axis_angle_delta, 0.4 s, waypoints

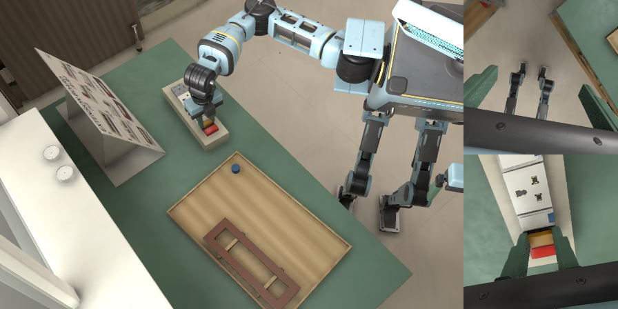R 228 -674 71, 0 -1 -100, -73 69 0, 31. L 462 17 259, 0 0 -100, 0 -100 0, 110. Base. Camera 1002 -358 1204, -50 -16 -85, -23 97 -4

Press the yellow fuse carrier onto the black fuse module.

right position: 0.0 0.0 0.6; rotation: 0.40 0.77 0.50 0.1; gripper: 0.0
left position: 0.0 0.0 0.0
base: 0.0 0.0 0.0
